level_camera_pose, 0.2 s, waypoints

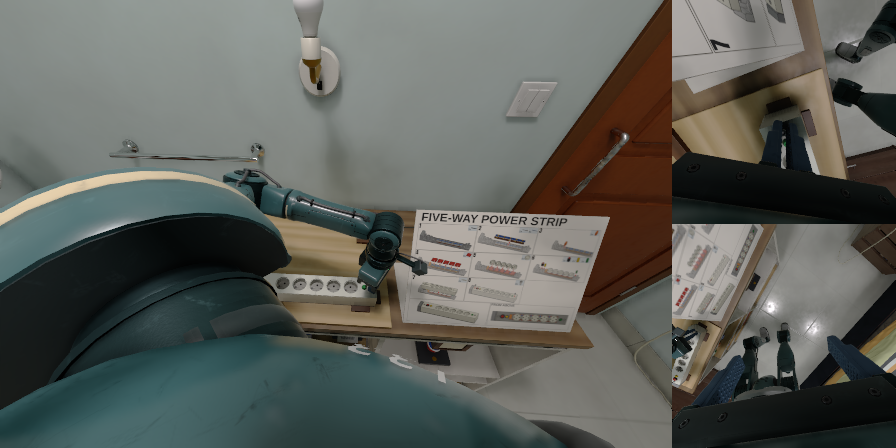R 381 165 4, 0 100 0, 68 0 -73, 110. L 98 526 302, 0 100 0, -59 0 -81, 7. Base. Head 47 45. Camera 602, 0 70 71, 100 0 0
R595541251500600500568500427110 L525631326500600500441500419007 B500500500 E500500

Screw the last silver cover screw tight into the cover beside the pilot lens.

L525631325500600500433500426022
